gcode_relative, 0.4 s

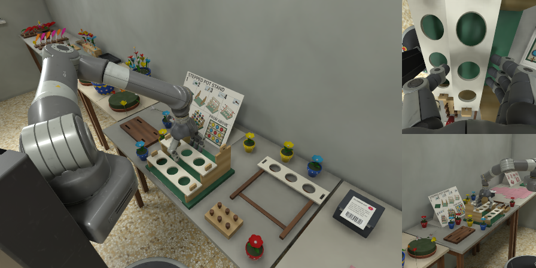R 508 -72 125, 0 0 -100, 87 -49 0, 88, tips 0 -57 176, 30 54 178, 0 54 178, -30 54 178. Base. Camera -200 -419 856, 72 28 -63, 31 -95 -6

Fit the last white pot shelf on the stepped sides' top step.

G91 G1 X1.2 Y-15.0 Z42.8 A0.0 B0.0 C0.0 S88.8
